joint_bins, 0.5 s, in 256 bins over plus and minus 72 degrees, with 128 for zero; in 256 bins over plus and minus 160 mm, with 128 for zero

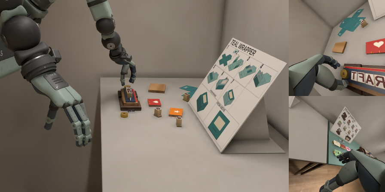R joints 149 65 40 115 69 10 -28, 483 -380 175, 0 0 -100, 94 -34 0, 81, tips 13 -10 103, 18 89 104, 3 90 105, -11 90 102. L joints 139 3 -8 125 29 6 57, 422 377 63, -1 0 -100, -39 -92 1, 43, tips 12 -12 105, 19 -65 105, 5 -70 105, -8 -34 55. Torso joints 673. Base. Camera 738 -972 461, -17 93 -31, 98 19 4

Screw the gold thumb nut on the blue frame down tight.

128 128 128 128 128 128 128 255 128 128 128 128 128 128 128 128 128 128 128 128 125 128 128 127 128 130 129 91 128 124 128 128 130 128 128 131 128 128 128 128 128 128 128 128
